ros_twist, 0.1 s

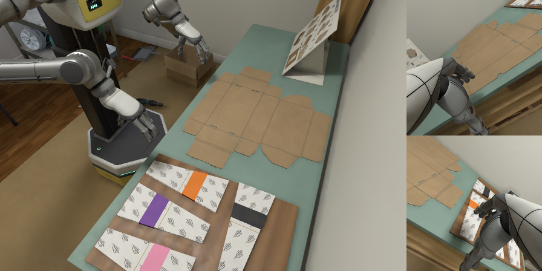R 533 -382 952, 0 0 -100, 100 0 0, 104, tips 9 -10 133, 25 112 135, 7 113 135, -11 113 131. L 482 70 932, 0 0 -100, -100 0 0, 104, tips 9 10 133, 25 -112 135, 6 -113 135, -11 -113 131. Base. Camera 947 -753 1525, -28 58 -76, 90 44 0

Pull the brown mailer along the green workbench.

right_twist: {linear: {x: 0.000, y: 0.000, z: 0.000}, angular: {x: 0.00, y: 0.00, z: 0.00}}
right_gripper: {position: 0.104}
right_thumb: {thumb_x: 0.000, thumb_y: 0.000, thumb_z: 0.000}
right_index: {index_x: 0.000, index_y: 0.000, index_z: 0.000}
right_middle: {middle_x: 0.000, middle_y: 0.000, middle_z: 0.000}
right_ring: {ring_x: 0.000, ring_y: 0.000, ring_z: 0.000}
left_twist: {linear: {x: 0.000, y: 0.000, z: 0.000}, angular: {x: 0.00, y: 0.00, z: 0.00}}
left_gripper: {position: 0.090}
left_thumb: {thumb_x: 0.050, thumb_y: -0.320, thumb_z: 0.020}
left_index: {index_x: 0.010, index_y: -0.140, index_z: -0.080}
left_middle: {middle_x: 0.000, middle_y: -0.140, middle_z: -0.030}
left_ring: {ring_x: -0.010, ring_y: -0.080, ring_z: -0.020}
cmd_vel: {linear: {x: 0.000, y: 0.000}, angular: {z: 0.00}}
